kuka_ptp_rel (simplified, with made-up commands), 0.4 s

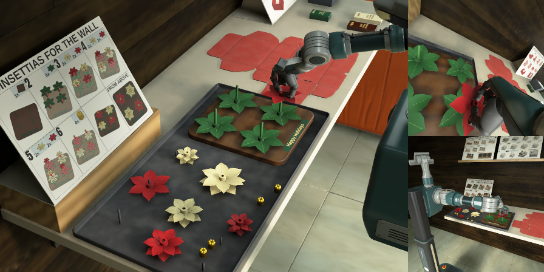R joints 87 91 -103 103 53 -51 59, 473 -504 92, -1 -1 -100, 86 -51 0, 5, tips 18 32 107, 18 59 108, 7 45 63, -10 42 56, -22 41 51. Torso joints 732. Base. Camera 32 806 955, 38 -71 -60, -88 -47 -1

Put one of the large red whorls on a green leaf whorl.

PTP_REL {A1 -0.93, A2 -0.41, A3 -0.56, A4 -0.31, A5 -1.08, A6 0.99, A7 1.49}
GRIP(0.0)
